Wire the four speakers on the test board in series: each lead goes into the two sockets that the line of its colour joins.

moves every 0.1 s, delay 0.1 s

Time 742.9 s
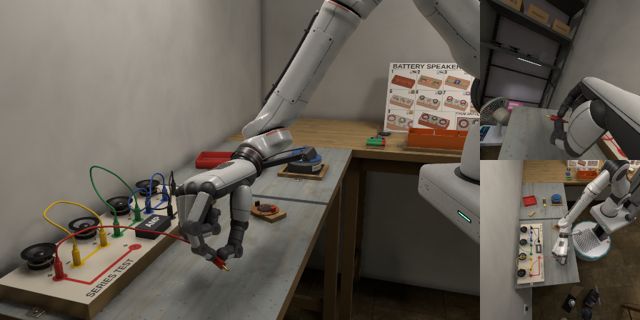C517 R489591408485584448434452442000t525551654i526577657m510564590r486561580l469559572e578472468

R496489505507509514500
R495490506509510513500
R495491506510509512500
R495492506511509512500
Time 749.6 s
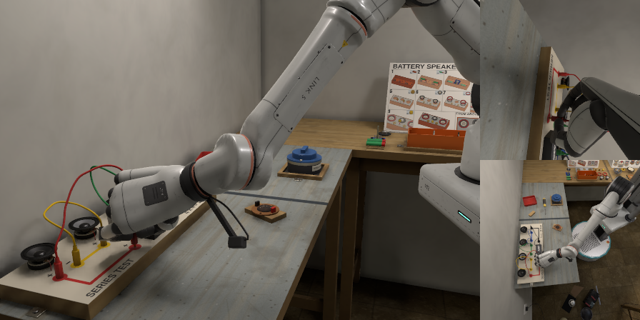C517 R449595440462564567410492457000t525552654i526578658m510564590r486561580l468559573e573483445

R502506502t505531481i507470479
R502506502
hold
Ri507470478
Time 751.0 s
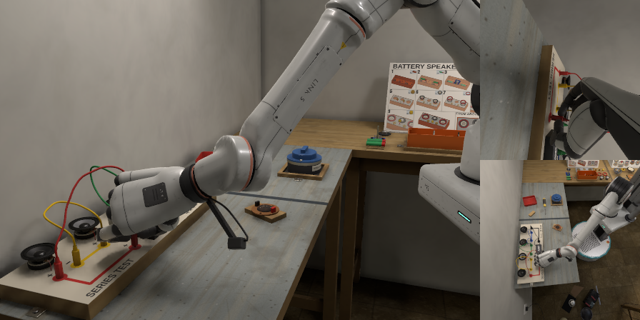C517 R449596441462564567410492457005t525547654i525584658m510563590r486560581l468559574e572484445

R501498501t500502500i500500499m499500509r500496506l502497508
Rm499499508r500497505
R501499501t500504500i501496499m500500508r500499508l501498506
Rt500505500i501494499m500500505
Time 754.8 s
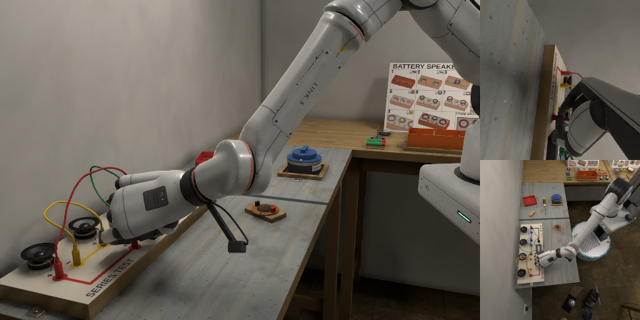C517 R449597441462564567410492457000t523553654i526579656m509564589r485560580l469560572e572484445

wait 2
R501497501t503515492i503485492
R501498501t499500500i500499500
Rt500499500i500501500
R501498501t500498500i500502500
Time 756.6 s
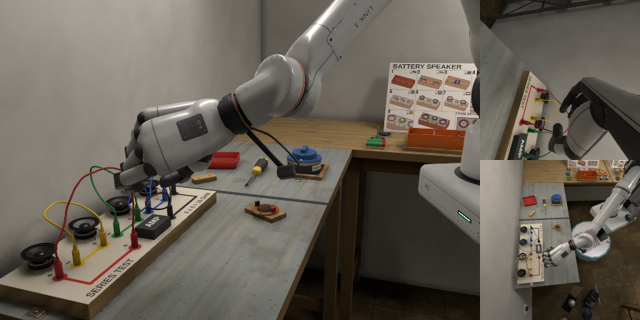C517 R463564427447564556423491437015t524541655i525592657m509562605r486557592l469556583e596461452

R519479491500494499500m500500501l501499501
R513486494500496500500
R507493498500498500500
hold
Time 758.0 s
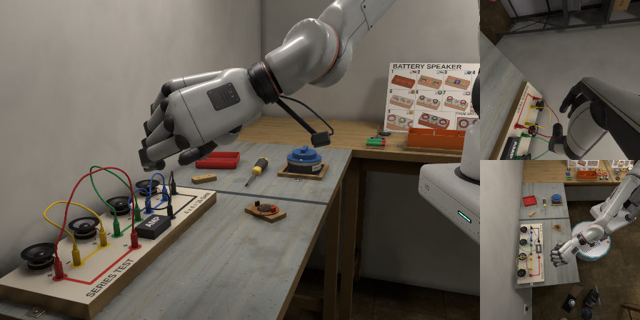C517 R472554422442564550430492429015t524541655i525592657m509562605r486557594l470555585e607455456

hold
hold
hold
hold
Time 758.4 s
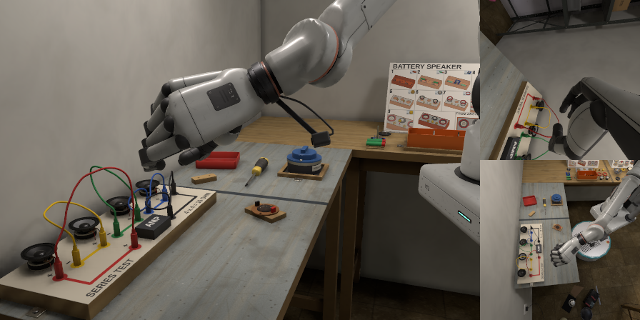C517 R472554422442564550430492429015t524541655i525592657m509562605r486557594l470555585e607455456

hold
hold
hold
hold
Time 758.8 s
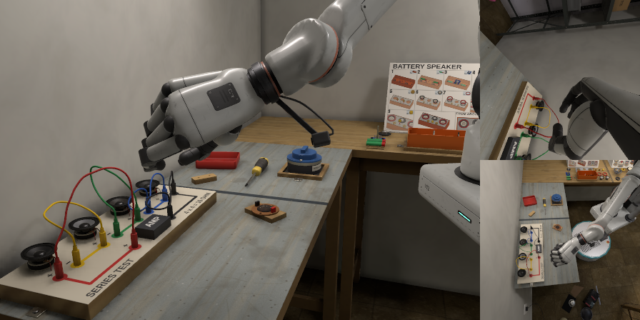C517 R472554422442564550430492429015t524541655i525592657m509562605r486557594l470555585e607455456

done
